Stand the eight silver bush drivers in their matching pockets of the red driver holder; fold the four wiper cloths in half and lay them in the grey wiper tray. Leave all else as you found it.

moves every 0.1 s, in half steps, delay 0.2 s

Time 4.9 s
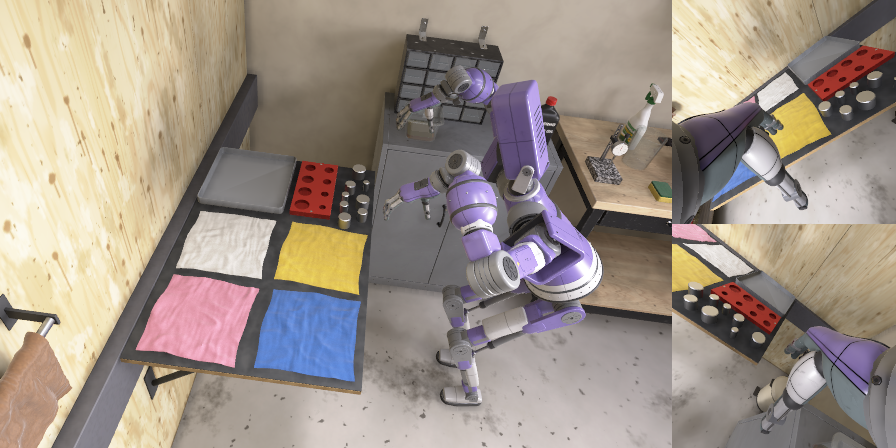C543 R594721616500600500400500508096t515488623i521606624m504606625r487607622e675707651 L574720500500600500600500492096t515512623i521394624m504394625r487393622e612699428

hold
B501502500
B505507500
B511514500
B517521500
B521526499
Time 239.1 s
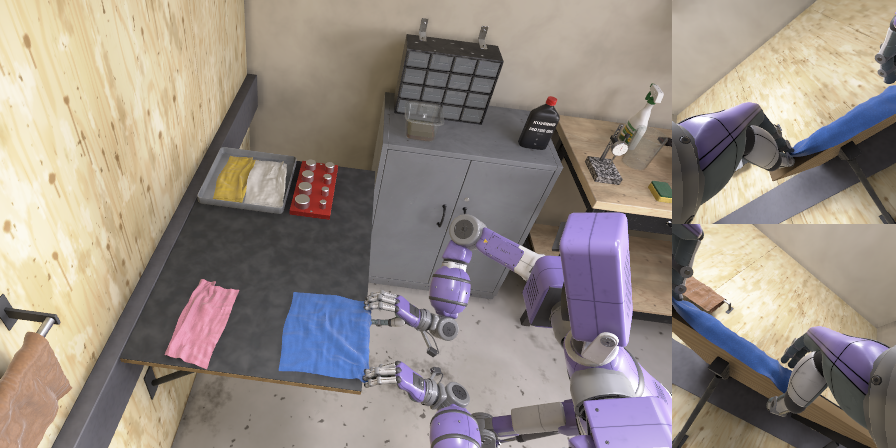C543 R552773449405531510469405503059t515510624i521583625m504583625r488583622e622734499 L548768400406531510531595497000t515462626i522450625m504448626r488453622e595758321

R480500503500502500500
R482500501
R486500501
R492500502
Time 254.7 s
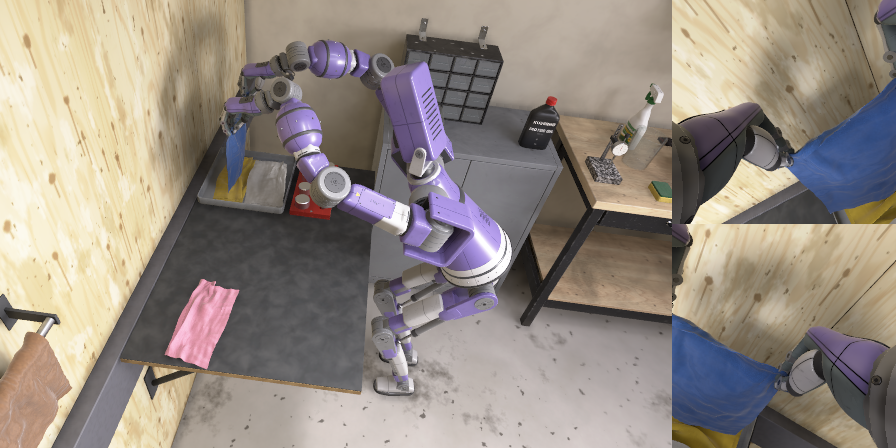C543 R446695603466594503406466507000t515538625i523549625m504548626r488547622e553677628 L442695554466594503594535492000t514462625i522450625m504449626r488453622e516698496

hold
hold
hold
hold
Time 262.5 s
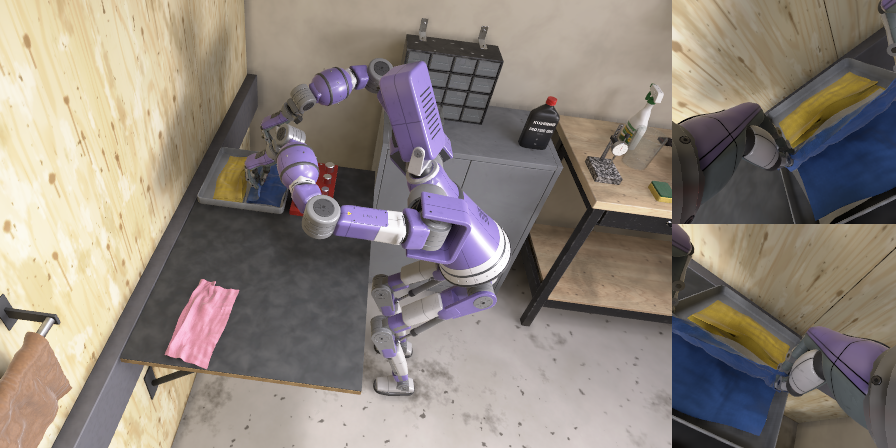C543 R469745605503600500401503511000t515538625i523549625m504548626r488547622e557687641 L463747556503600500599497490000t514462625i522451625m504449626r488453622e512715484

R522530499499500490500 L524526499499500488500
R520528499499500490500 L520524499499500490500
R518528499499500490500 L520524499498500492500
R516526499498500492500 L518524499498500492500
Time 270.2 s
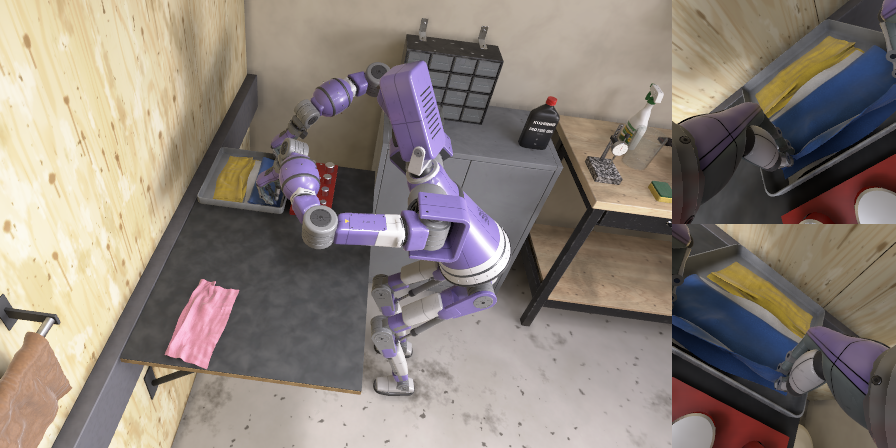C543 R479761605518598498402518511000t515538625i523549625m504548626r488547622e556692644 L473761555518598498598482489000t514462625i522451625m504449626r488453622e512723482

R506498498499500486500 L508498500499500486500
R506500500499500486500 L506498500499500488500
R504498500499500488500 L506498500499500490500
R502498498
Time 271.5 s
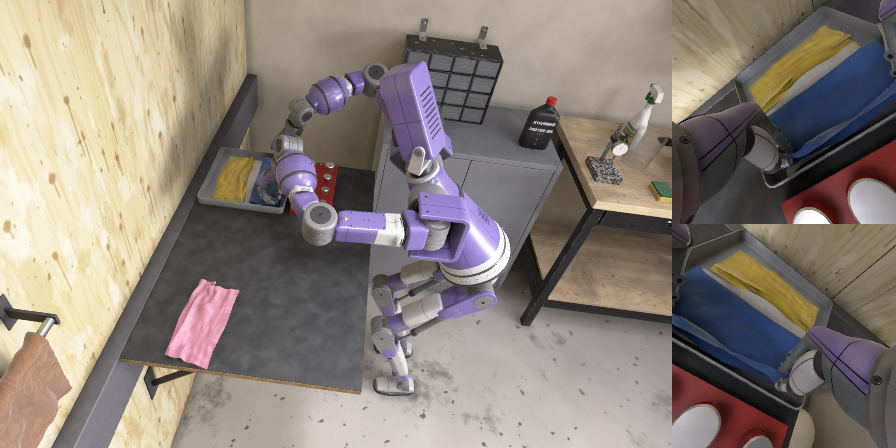C543 R481761605529596497405529510004t515537624i521554625m504557625r487557622e554691641 L475761555529596497595471490005t515463624i521444626m504442625r488444622e511722485

Rt500498500i500505501m500502500 L500498500t500502501i500497500m500499501
Li500501500
Rt500501500 Lt500499500
Li500501500
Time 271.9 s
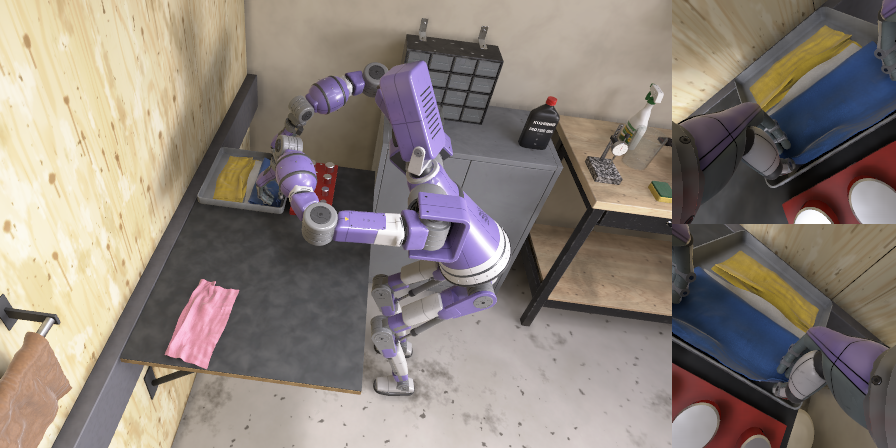C543 R481760605529596497405529510016t515531624i521562626m504562625r488563622e554691641 L475760555529596497595471490016t515469625i521437625m504438626r487438622e511722485

hold
R502496498 L500496500
R502490498 L502490500
R504482498500502502500 L504484498e500484498
R504478498 L504478498500500502500
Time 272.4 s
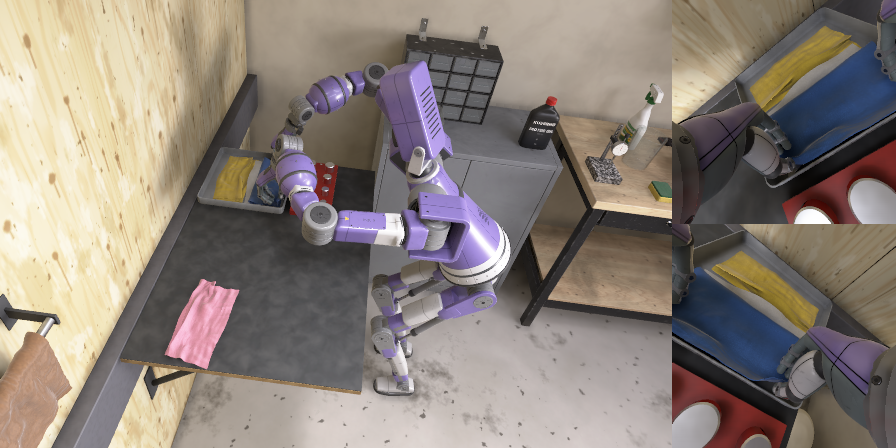C543 R481759605529596497405529510015t515532625i521562626m504562625r488563622e554691641 L475759555529596497595471490014t515468624i521438625m504438626r487438622e511722485

R504476498500500504500 L504474500500500506500
R502472498500500508500 L502472500502500508500
R502472500501500510500 L502472500501500510500
R502472500501500510500 L502472500501500510500
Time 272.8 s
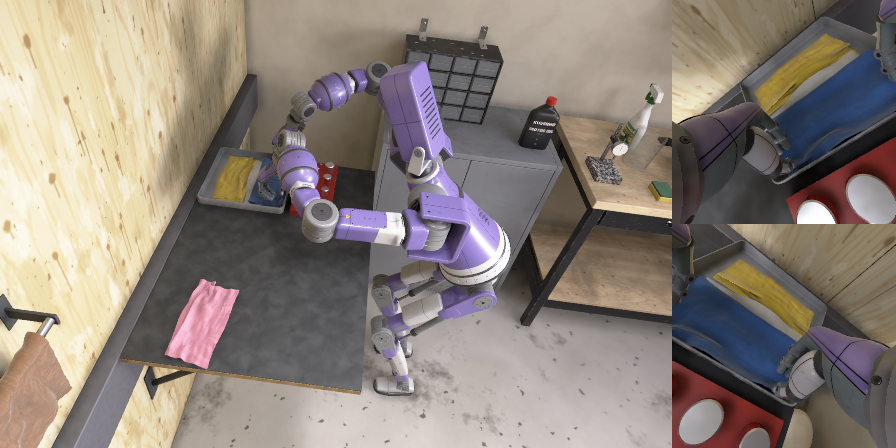C543 R482754604526597497404526510015t515532625i521562626m504562625r488563622e557689642 L476754555526597497596474490014t515468624i521438625m504438626r487438622e512718484

R502476500502500508500 L502476500502500508500
R500478500502500508500 L500478498502500508500
R498484500500500506500 L500484498500500506500
R500490500500500504500 L500490500500500504500
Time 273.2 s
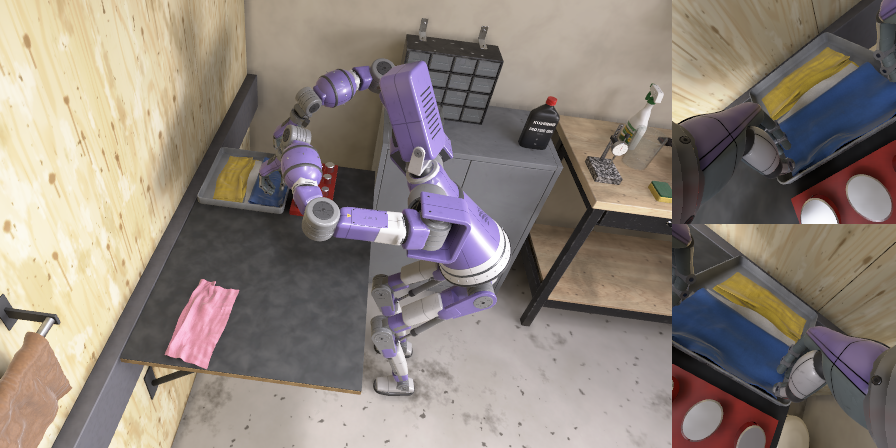C543 R482749605519598498402519511015t515532625i521562626m504562625r488563622e560688643 L476749555519598498598481489014t515468624i521438625m504438626r487438622e512716483

R500494500 L500494502
hold
hold
hold
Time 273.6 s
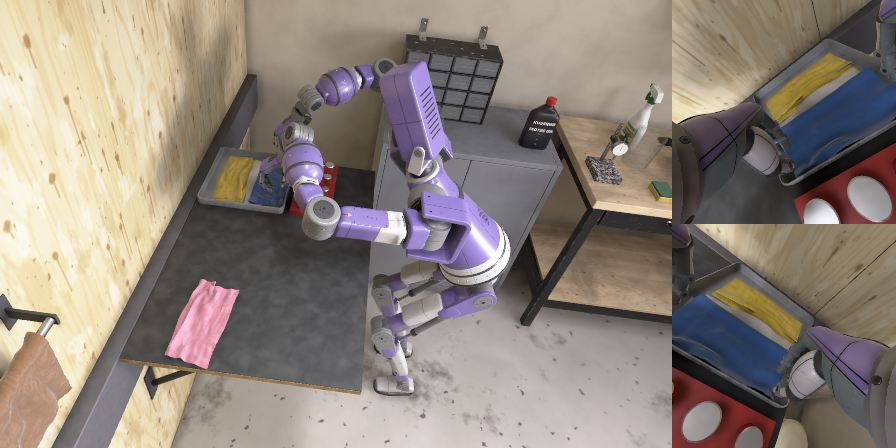C543 R482748604517598498402517511015t515532625i521562626m504562625r488563622e561687644 L476747555517598498598483489014t515468624i521438625m504438626r487438622e512715483

hold
B500502500
B500505500
B500508500
B501510500
B501512500
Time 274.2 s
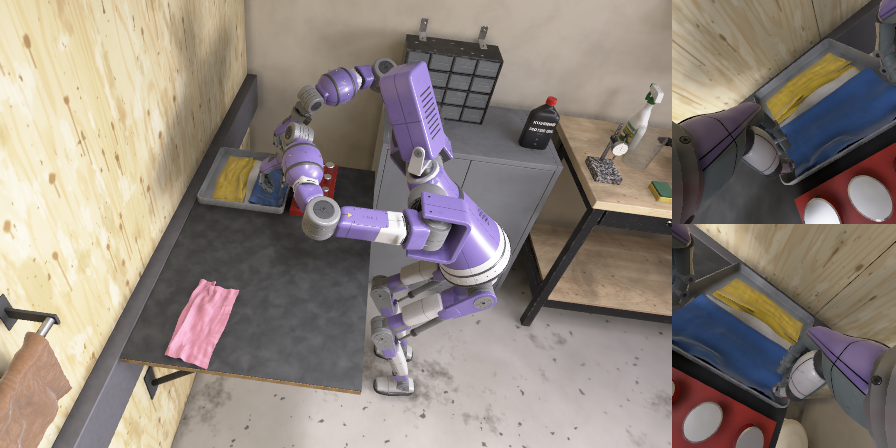C543 R481748603517598498402517511015t515532625i521562626m504562625r488563622e561687642 L476747554517598498598483489014t515468624i521438625m504438626r487438622e512715481

B501514499
B501516499
B501518499
B501521500
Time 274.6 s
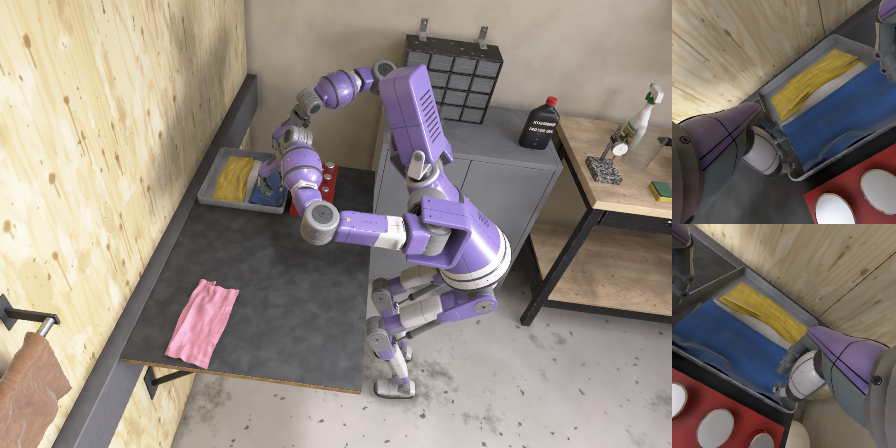C543 R481748598517598498402517511015t515532625i521562626m504562625r488563622e560687636 L475747549517598498598483489014t515468624i521438625m504438626r487438622e511715476

B501524500
B501526500
B502527499
B502529499
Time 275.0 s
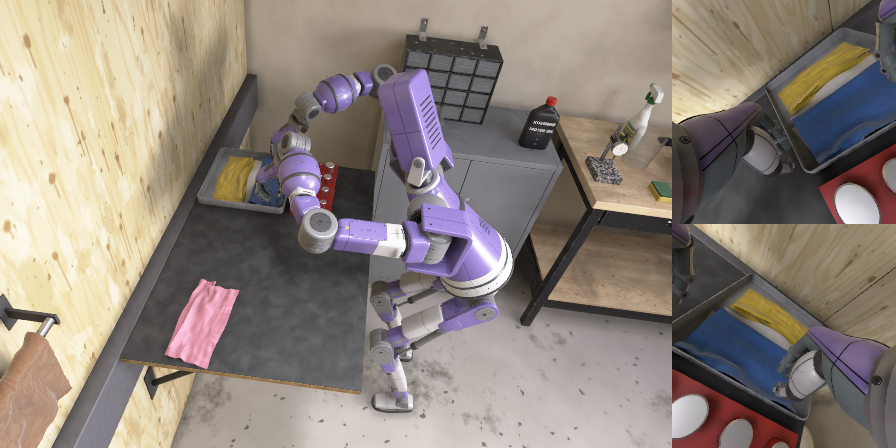C543 R480748589517598498402517511015t515532625i521562626m504562625r488563622e559687627 L474747540517598498598483489014t515468624i521438625m504438626r487438622e510715466

B502531499
B502532499
B502534499
B502535499
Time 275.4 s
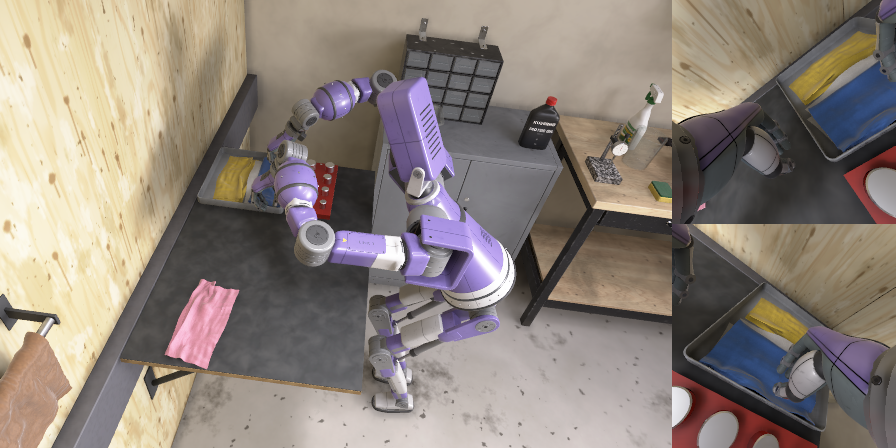C543 R478748577517598498402517511015t515532625i521562626m504562625r488563622e557687614 L472747528517598498598483489014t515468624i521438625m504438626r487438622e508715454

B502537499
B502538499
B502539499
B502540499
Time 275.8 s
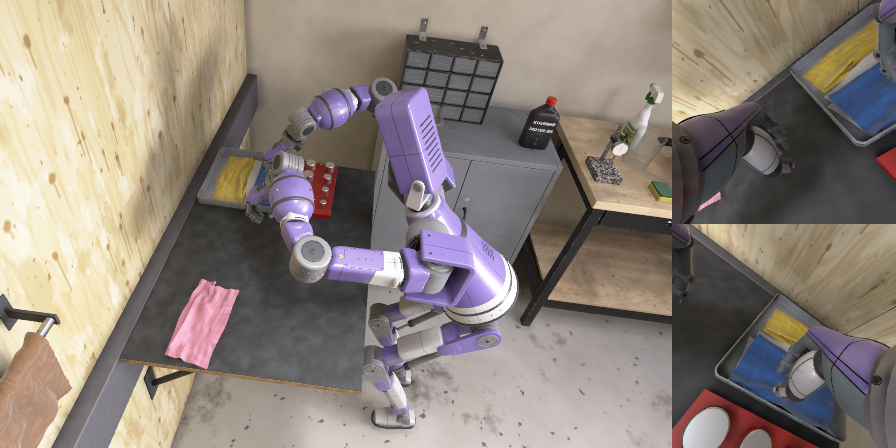C543 R476748563517598498402517511015t515532625i521562626m504562625r488563622e555687599 L470747514517598498598483489014t515468624i521438625m504438626r487438622e505715439

B502541499
B502541499
B503542499
B503542499
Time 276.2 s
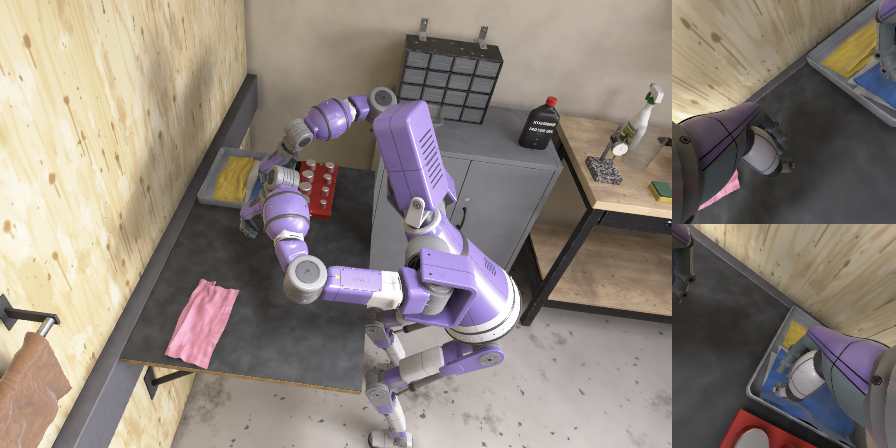C543 R474748547517598498402517512015t515532625i521562626m504562625r488563622e553687583 L468747497517598498598483488014t515468624i521438625m504438626r487438622e503715423

B502542499
B502541499
B502542499
B503542499
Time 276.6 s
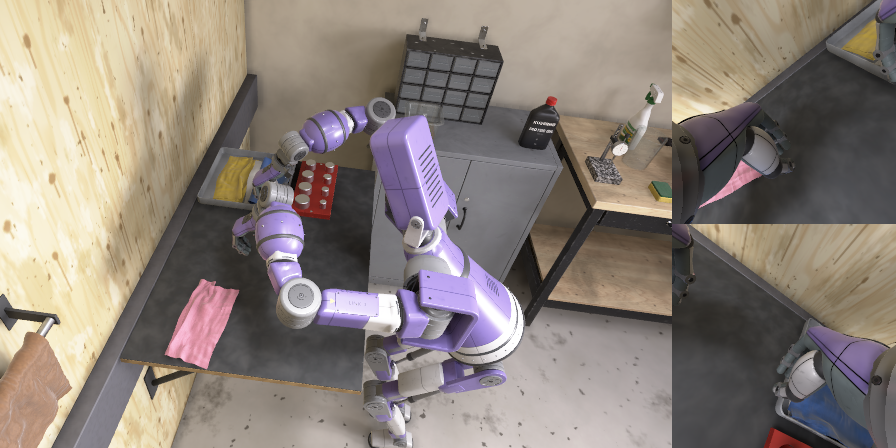C543 R472748530517598498402517512015t515532625i521562626m504562625r488563622e551687565 L465748480517598498598483488014t515468624i521438625m504438626r487438622e500715405

B503541499
B502540499
R500500502 B502539499
L502500500 B502539499
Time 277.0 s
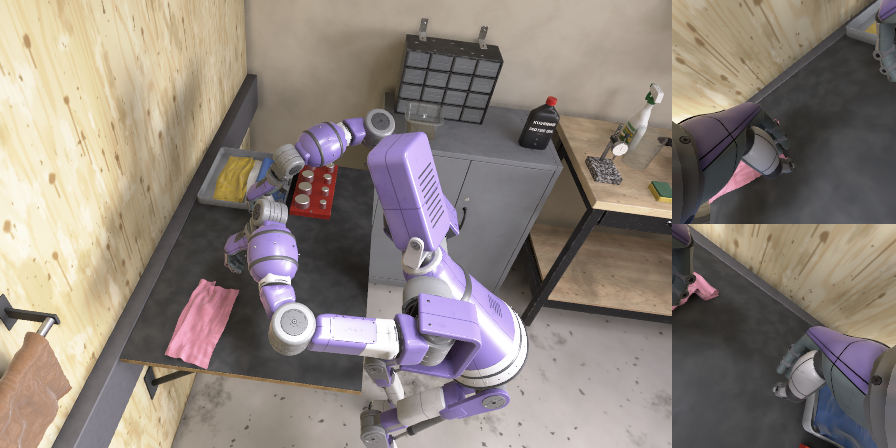C543 R469748513517598498402517512015t515532625i521562626m504562625r488563622e549687548 L463748463517598498598483488014t515468624i521438625m504438626r487438622e497715388

B502538499
B502537499
B502535499
B502534499
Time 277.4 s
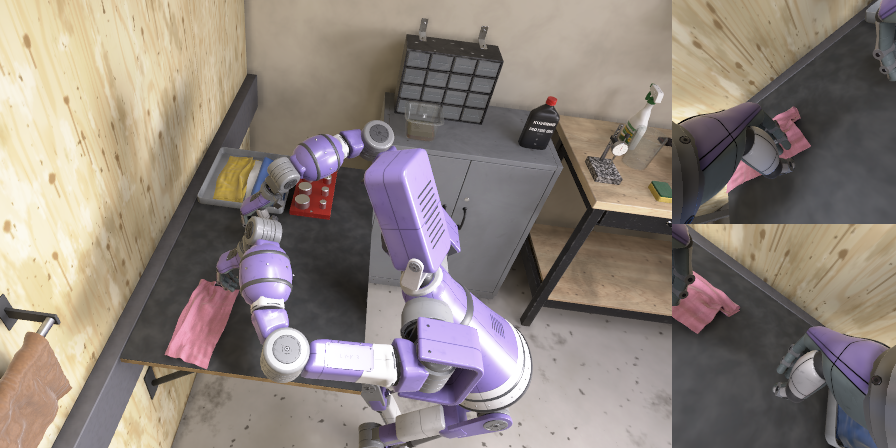C543 R467748497517598498402517513015t515532625i521562626m504562625r488563622e547687533 L461748447517598498598483487014t515468624i521438625m504438626r487438622e495715373

B502532499
B502531499
B502530499
B501527500
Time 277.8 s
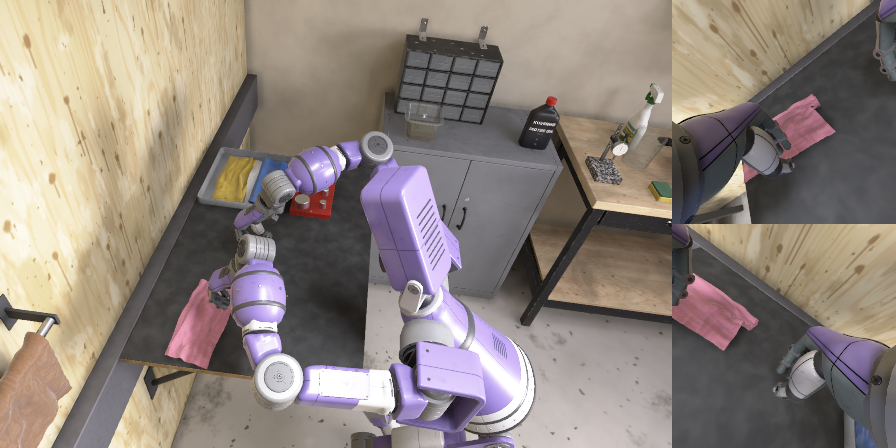C543 R465748483517598498402517513015t515532625i521562626m504562625r488563622e545687519 L459748434517598498598483487014t515468624i521438625m504438626r487438622e492715359

B501526500
B501524500
B502522499
B501519499
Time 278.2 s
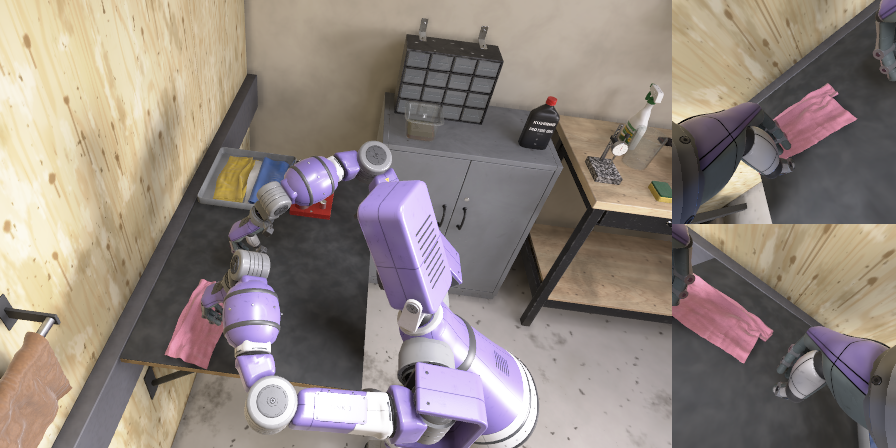C543 R463748472517598498402517513015t515532625i521562626m504562625r488563622e543687508 L457748423517598498598483487014t515468624i521438625m504438626r487438622e491715348

B501517499
B501515500
B501513500
B500510500
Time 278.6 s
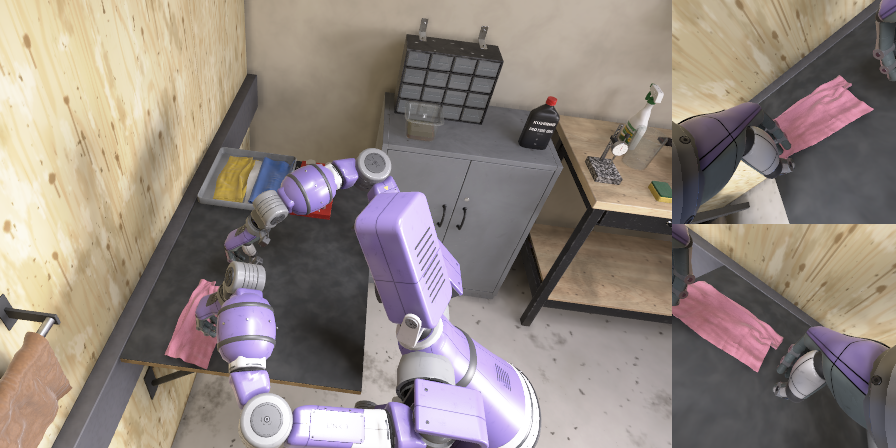C543 R462747465517598498402517513015t515532625i521562626m504562625r488563622e542687501 L456748415517598498598483487014t515468624i521438625m504438626r487438622e489715341

B500507500
B500505500
hold
hold
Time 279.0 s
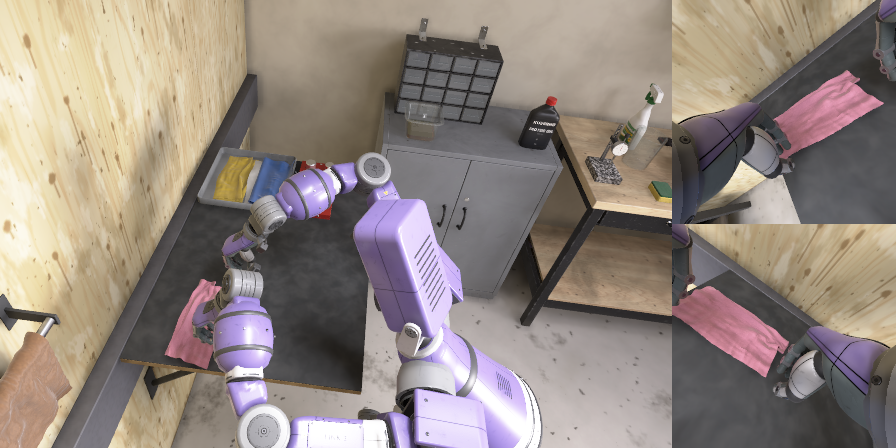C543 R462747461517598498402517513015t515532625i521562626m504562625r488563622e542687497 L455747411517598498598483487014t515468624i521438625m504438626r487438622e489715338

hold
hold
hold
hold
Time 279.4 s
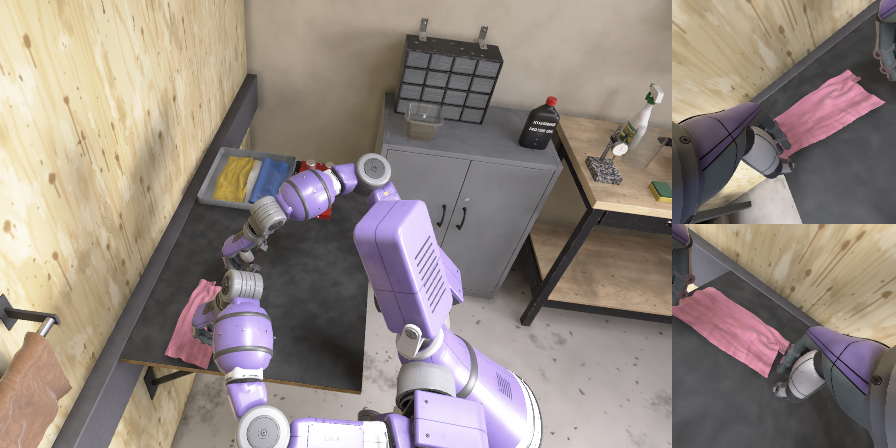C543 R462748461517598498402517513015t515532625i521562626m504562625r488563622e542687497 L455748411517598497598483487014t515468624i521438625m504438626r487438622e489715338

R494502498 L494502500
R488506495 L488506497
R482510491500502500500 L480510495500502500500
R477514489 L474514495
R473518486500502502500 L470518494500502502500
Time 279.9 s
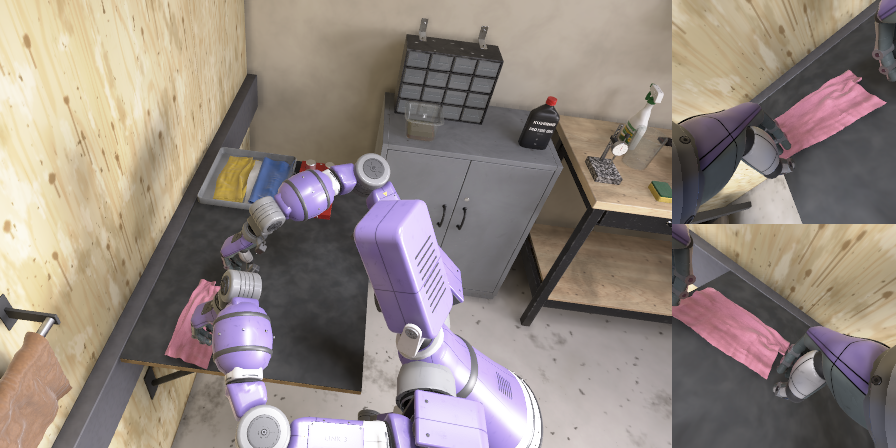C543 R460748460517598498402517513015t515532625i521562626m504562625r488563622e540687496 L454748411517598497598483487014t515468624i521438625m504438626r487438622e489716338

R473522486500502502500 L468522494
R473526486500502502500 L468524494500502502500
R475526487502502502500 L470526494502504502500
R477528489 L474528495
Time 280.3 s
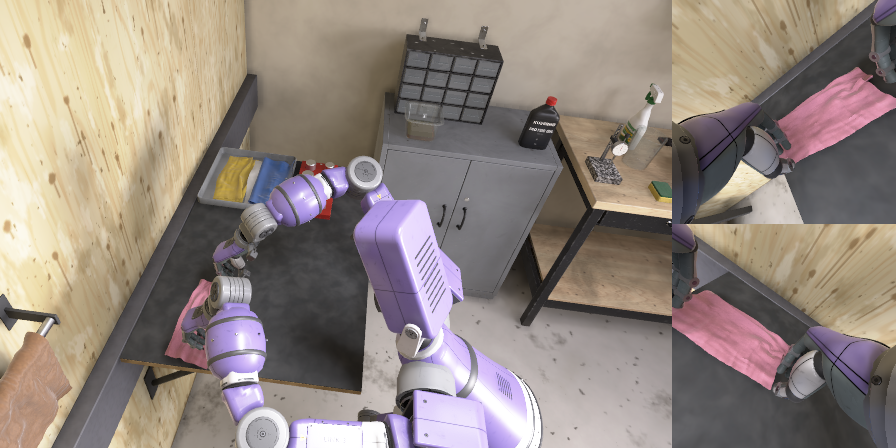C543 R455752457517599497403517515015t515532625i521562626m504562625r488563622e534688492 L447752409517599497597483485014t515468624i521438625m504438626r487438622e489718338

R480530491500502502500 L478530495
R484528493e480522497 L482528497
R488526493e484528503 L486528497
R492522496e486522501 L490522497
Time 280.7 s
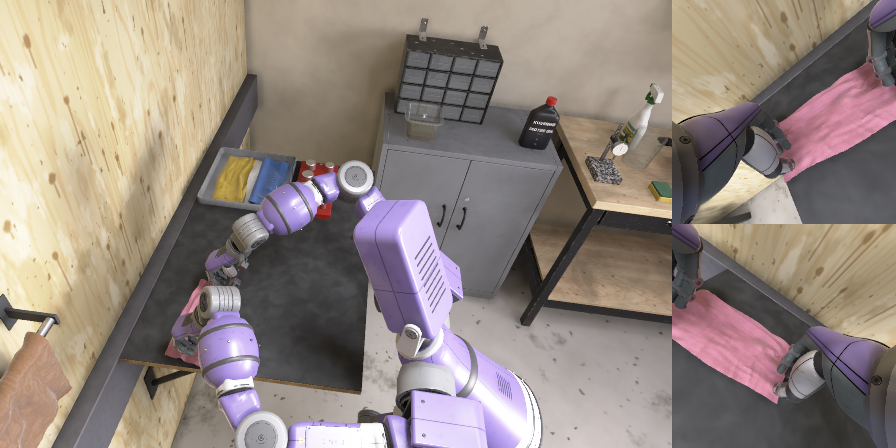C543 R450758455515599498403516516015t515532625i521562626m504562625r488563622e529690490 L442758408516599498597484484014t515468624i521438625m504438626r487438622e489722338

R494516498e492512500 L494516498
R496508498 L498508500
hold
hold
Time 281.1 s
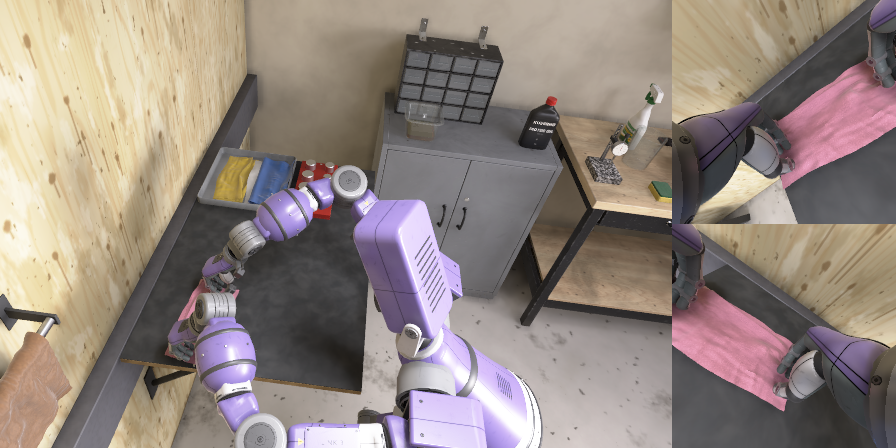C543 R448762454515599498403516516015t515532625i521562626m504562625r488563622e527693490 L440762408516599498597484484014t515468624i521438625m504438626r487438622e489724337

hold
L500502500
R500504500 L500504500
R500506500 L500506500
R502506500 L500506500
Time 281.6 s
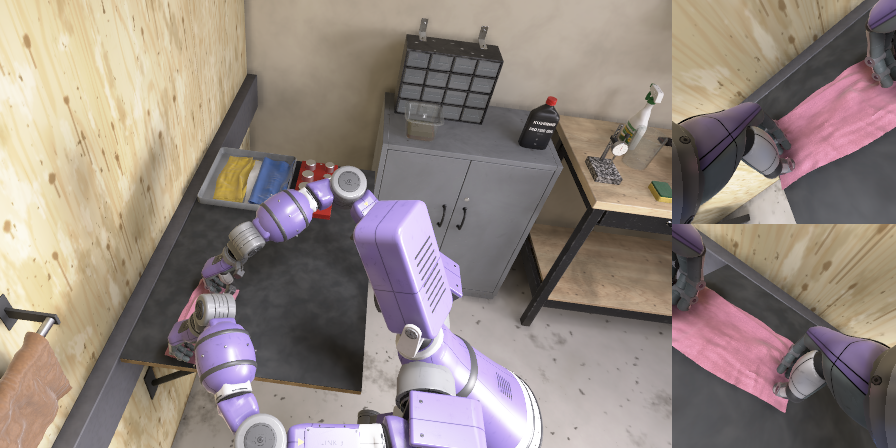C543 R448763454515599497403515516015t515532625i521562626m504562625r488563622e527693490 L440763408516599498597484484014t515468624i521438625m504438626r487438622e489724337

R502506502 L500506500
R500506502 L500506500
R500508500 L500506500
R500506500 L500506500
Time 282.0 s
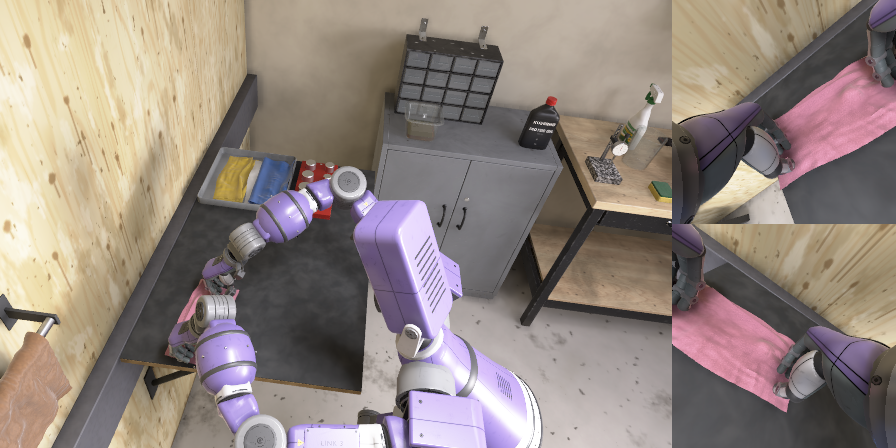C543 R448764454515599497403515516015t515532625i521562626m504562625r488563622e527694490 L440764408516599498597484484014t515468624i521438625m504438626r487438622e489725337

R500506500 L500506500
R500506500 L500506500
R500508500 L500508500
R500500500 L500500500
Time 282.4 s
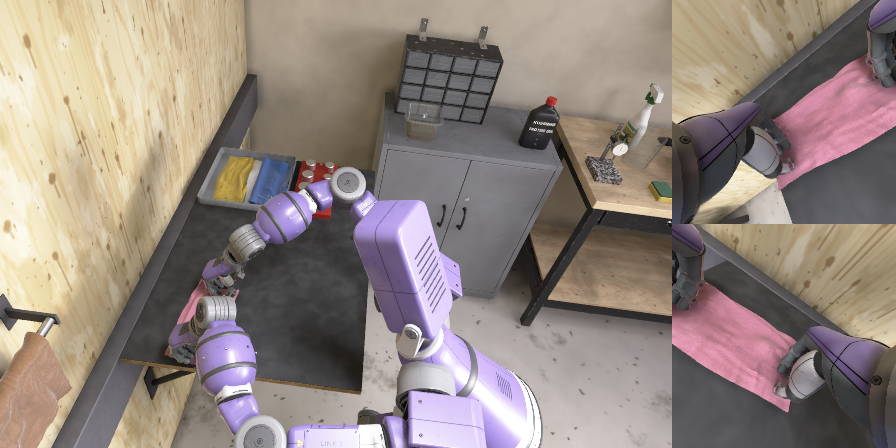C543 R448765454515599497402515516015t515532625i521562626m504562625r488563622e527694490 L440765408515599498597485484014t515468624i521439625m504439626r487438622e489725337

Lm500499500
hold
hold
hold
hold
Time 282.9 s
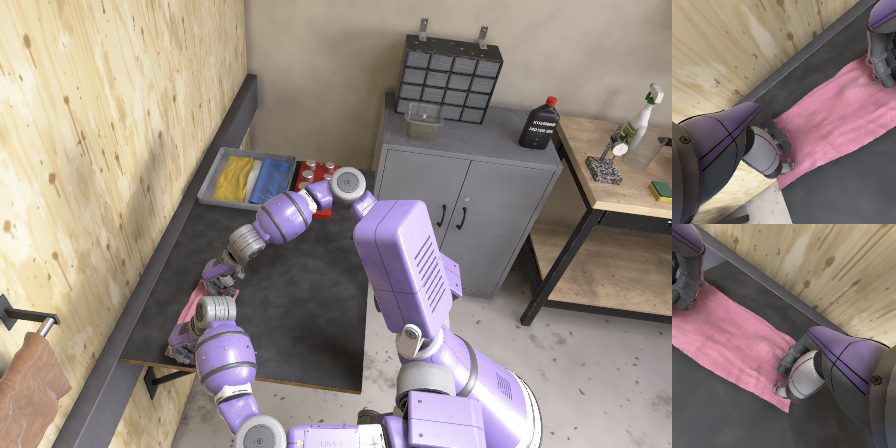C543 R448765454515599497403515516015t515532625i521562626m504562625r488563622e527694490 L440765408516599498597484484014t515468624i521439625m504438625r487438622e489725337

R500504500 L500502500
R502506500i501500500 L502504500
R506506500 L508504500i501499500
R512506503500498498500 L514504501
R522506501 L524506501498498500500
R528506502500496498500i500498499 L534506504498496500500
R534508504500496498500 L540506504i500503500
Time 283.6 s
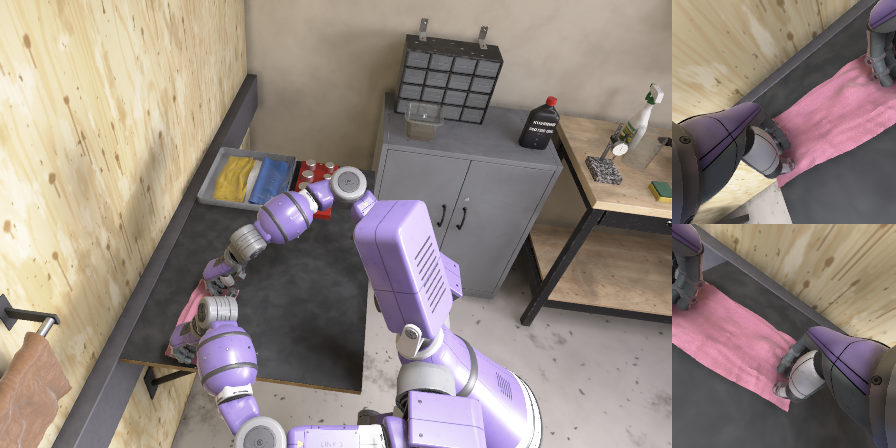C543 R449765454515599498402515515016t515532625i522564626m504562625r488563622e528694491 L442765408515599498598485484016t515468624i522436626m504438625r487438622e489725336

R534508506500496498500i499496499 L542506504500498498500i499504499
R534506504500496498500i499496499 L540506502500496498500i499505499
R530506504i499495499 L536508502i499506499
R526506504500498496500 L530506502498498498500
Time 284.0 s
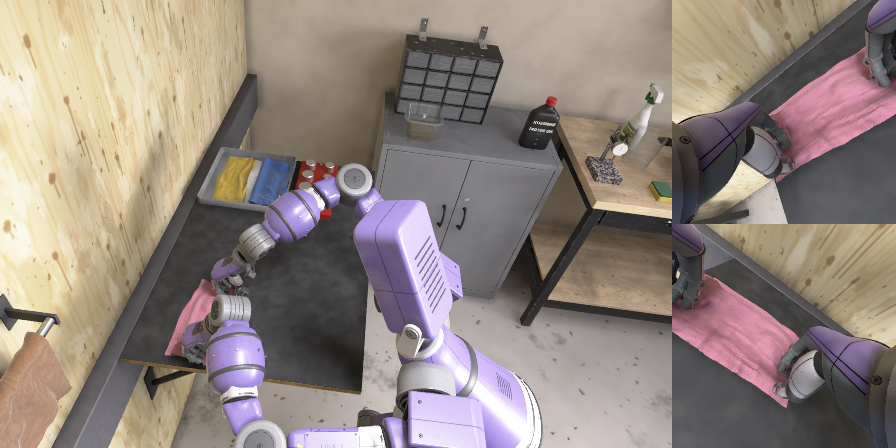C543 R455765455514599498402514513017t515532625i522565626m504562625r488563622e533694495 L449765409514599498598486487016t515468624i521435626m504438625r487438622e489726335

R518506503500498496500i499496499 L524506503i500505499
R510504503500498498500 L514506503i500505499
R506504502
L504504500500500498500
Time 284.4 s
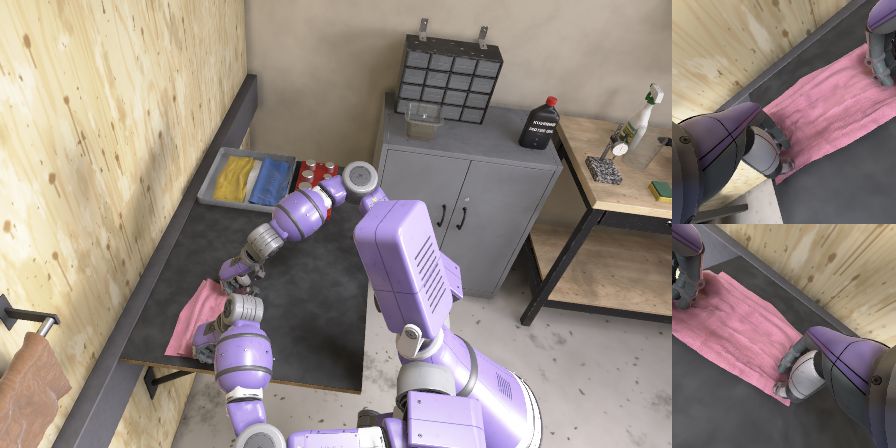C543 R460765455515599498402515511015t515532625i521561625m504562625r488563622e535694497 L454765409514599498598486489015t515468624i521438626m504438625r487438622e489727334

hold
hold
Ri501499500 Li501501499
Li500498500 B495500500
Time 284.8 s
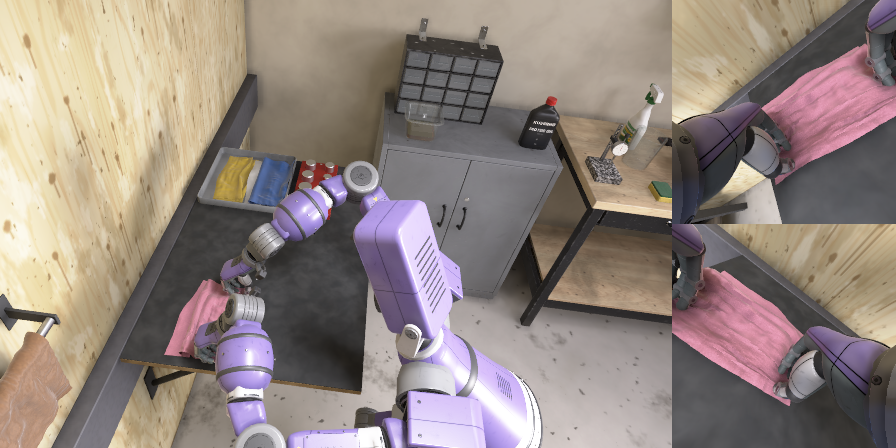C543 R460765455515599498402515511014t515532625i520560625m504562625r488563622e536694497 L454765409515599498598485489013t515468624i521441625m504438625r487438622e489727334

Ri501500501 B485500500
Li500497501m500501500 B473499500
Ri500499500 B462499500
Lm500502500 B453499500
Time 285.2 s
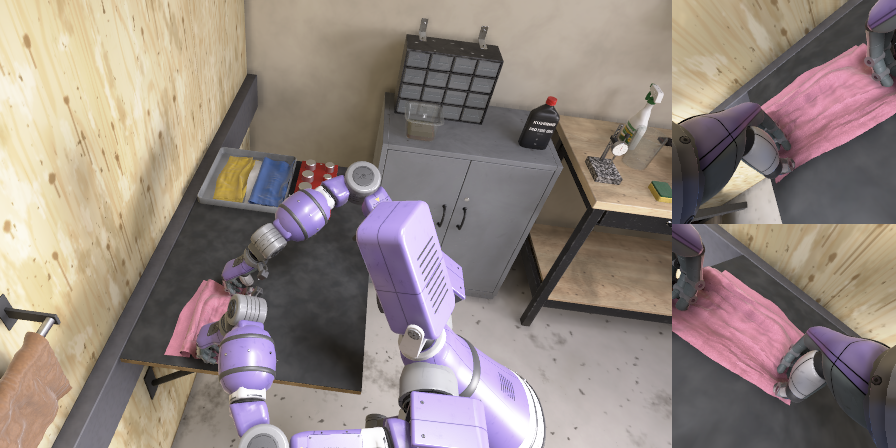C543 R464765455515599498402515511017t515532625i522565627m504562625r488563622e541693496 L459765409515599498598485489015t515468624i521438625m504437625r487438622e494726334

R506508500 B445498499
Li500505499 B439498499
Li500505499 B434498499
Ri499493498 Li500509498 B432498500
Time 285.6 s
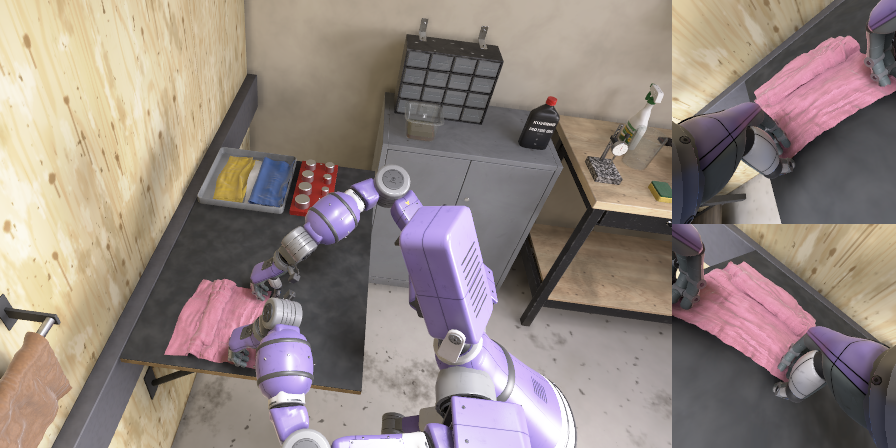C543 R483765453515599498402515511017t515532625i522566626m504562625r488563622e557694495 L477765407514599499598486489017t515468624i521433627m504439625r487437622e510726333

Ri499492498 B431498500
Ri499492498 Li499507498 B432498500
Ri500493498 B435498499
B439498499
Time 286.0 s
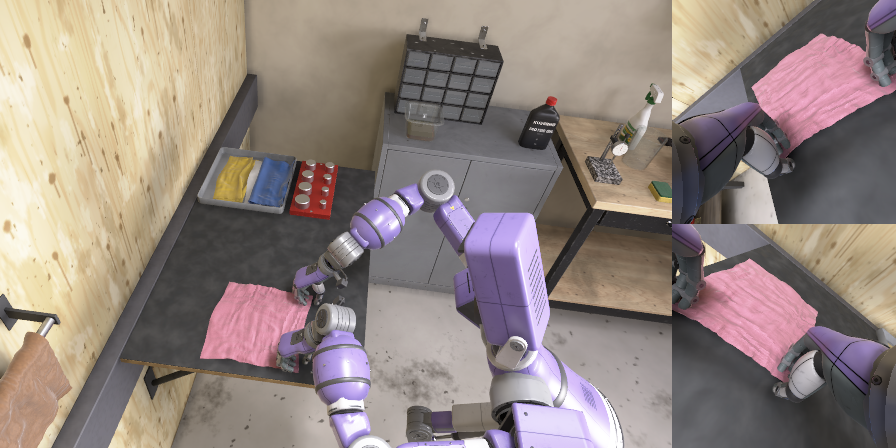C543 R516765451515599498402515511016t515532625i521563625m504562625r488563622e592694493 L510765405514599499598485489014t515468624i521438625m504439625r487437622e545727330

B446499499
Ri500502501 Li500498501 B455499500
Ri500504502 Li500497501 B464499500
Ri500504501m500498500 Li500497501 B474499500
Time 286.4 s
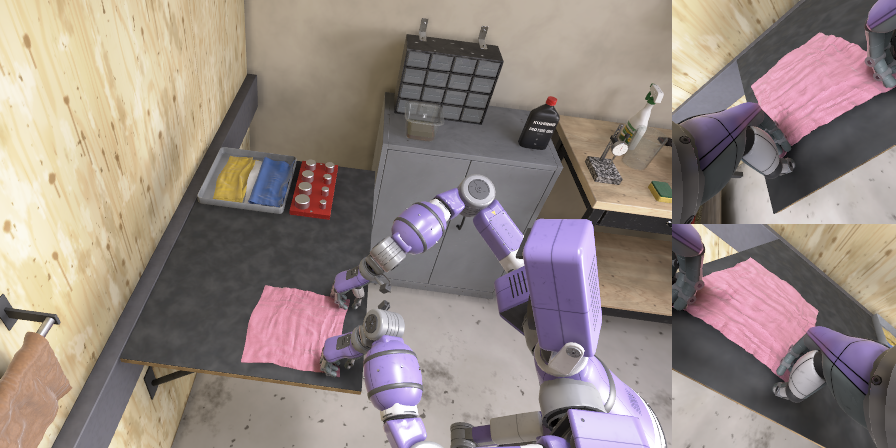C543 R540765450515599498402515511014t515532625i521558624m504563625r488563622e616694491 L535765404515599498598485488013t515468624i520442624m504438625r487437622e568727329

Li501498500 B485500500
hold
hold
Li500501500
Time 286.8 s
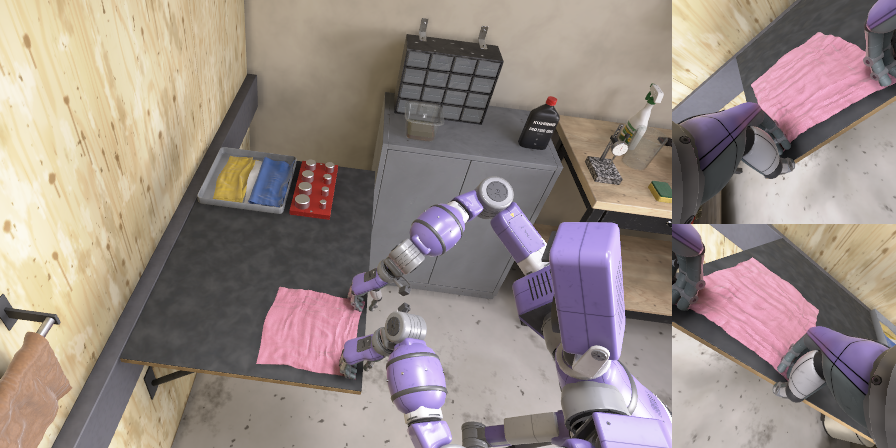C543 R548765449515599498402515511016t515532625i521564625m504561625r488563622e623694490 L542765403514599498598485488015t515468624i521437625m504439625r487437622e576727328

Rm500501500 Lm500499500
Rm500502501 Li500498501
Ri500500501m500502501 L500504500i500498501
Rm500502501
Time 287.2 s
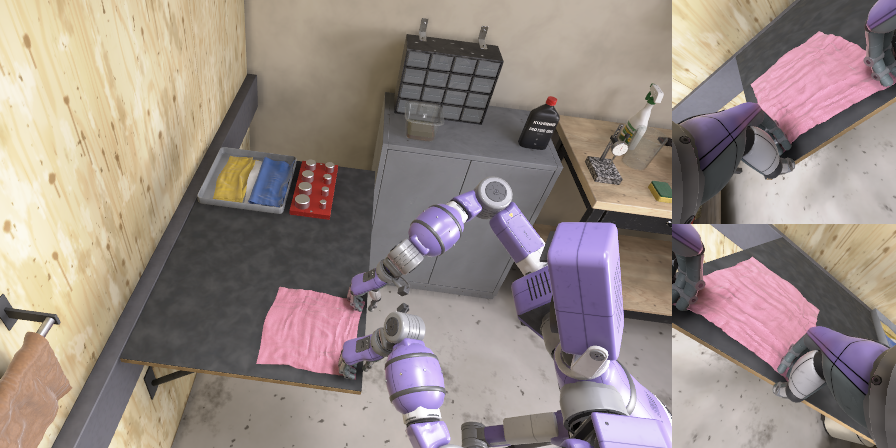C543 R547765449515599498402515511014t515532625i521561625m504561625r488563622e623694490 L541765403515599498598485488014t515468624i521439625m504439625r487437622e575727328

hold
Rm500503500 Li500498501
hold
R500500500500500500500 L500500500500500500500
R498498500 L498498500i500497501
R498494500i501500500m500499500 L498492500
R496488500 L496488502
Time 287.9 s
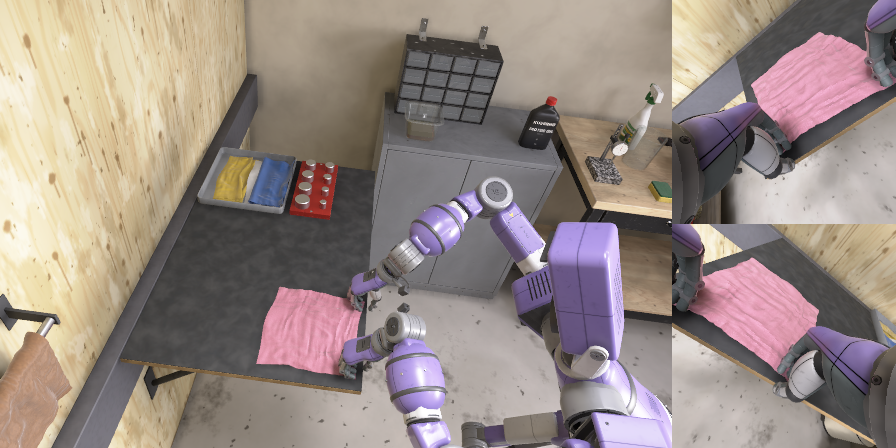C543 R547765449515599498402515511016t515532625i521562626m504564625r488563622e623694490 L542765403515599498598485488014t515468624i521439626m504438625r487437622e576727328

R496482502 L494484502500500498500i500500499
R490482501 L488484501i500501499
R482486501i499500500 L480486501i500502499
R476490503 L472490500i500501500
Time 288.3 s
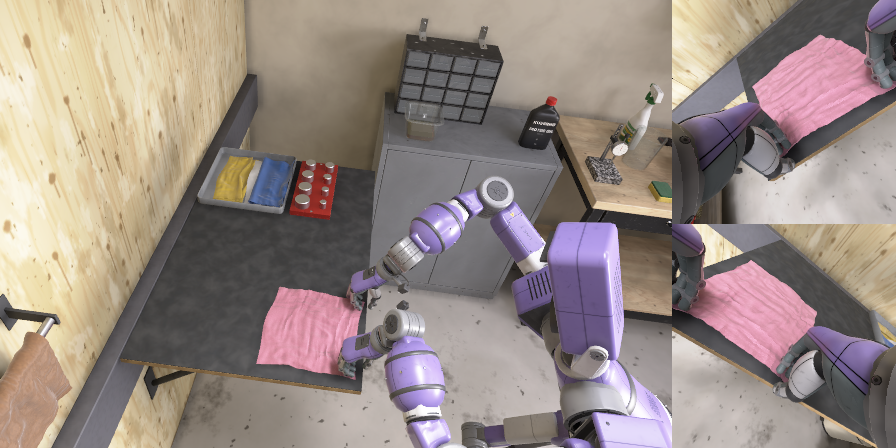C543 R546762449515599498402515512015t515532625i522562626m504562625r488563622e623693490 L540762403516599498598484488015t515468624i521437625m504438625r487437622e575725329

R472494502 L468494500
R468498504 L466498502
R468504504 L466504502
R472510504 L470510502
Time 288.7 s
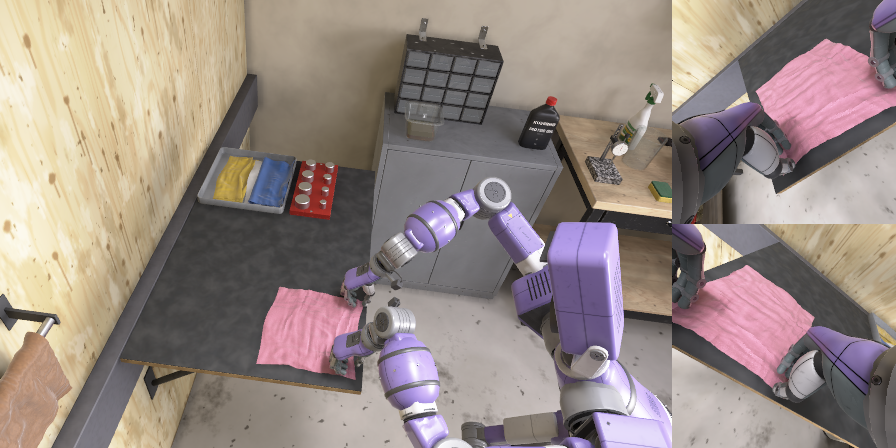C543 R541761450515599498402515511015t515532625i521562626m504562625r488563622e620692487 L534761403516599498598484488014t515468624i521438625m504438625r487437622e575724331

R478514503 L476514501
R486516501 L482516501
R494516502 L490516501
R496514502 L496516500
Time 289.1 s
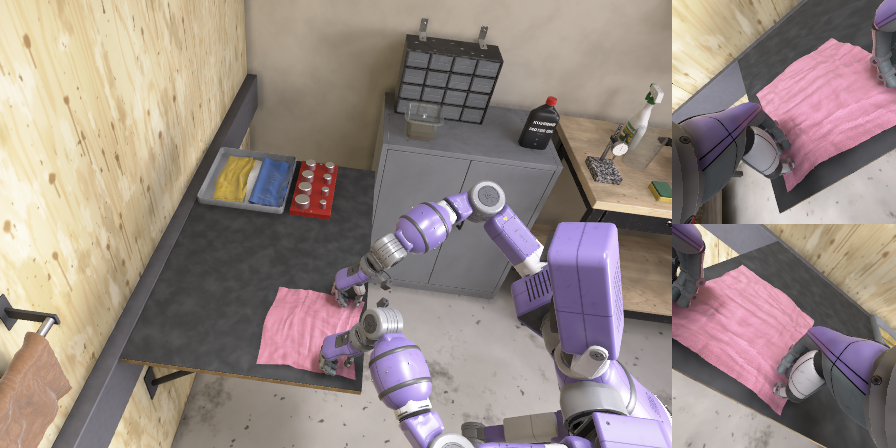C543 R536763450515599498402516511015t515532625i521562626m504562625r488563622e616694485 L528763404516599498598484488014t515468624i521438625m504438625r487437622e575725333

R498514502 L500514500
L500508500
L500506500
hold
